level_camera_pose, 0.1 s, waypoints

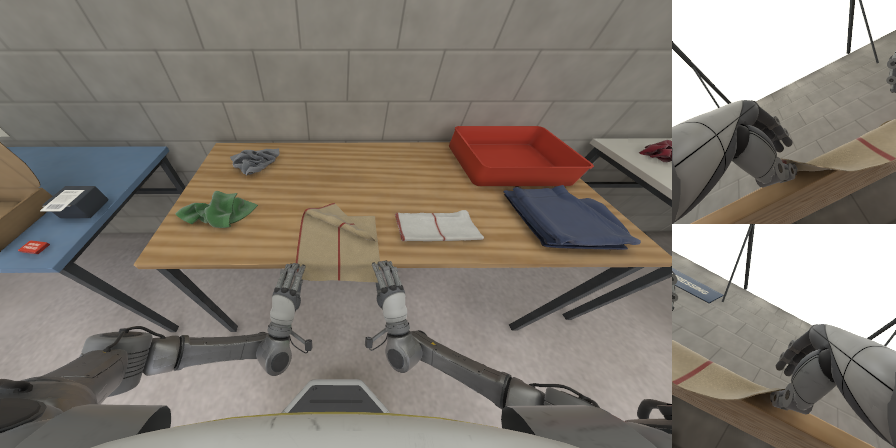R 125 605 343, -21 7 98, -2 -100 7, 30, tips 14 24 134, 25 71 136, 7 70 135, -11 76 132. L -108 606 337, 21 7 97, -1 100 -7, 26, tips 15 -28 134, 25 -70 135, 6 -70 135, -11 -71 131. Base. Head 0 49. Camera 622, 0 75 66, 100 0 0
R531651336479507598498400507030t500500500i500500500m500500500r500500500 L473651334521507597499600493026t500500500i500500500m500500500r500500500 B500500500 E500500

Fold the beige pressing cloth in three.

R531652335479508598498400508020t501504500i500492500m500493500r500492500 L473653334521508597499600492014t501493500i500507500m500507500r500507500 B499499500 E496499
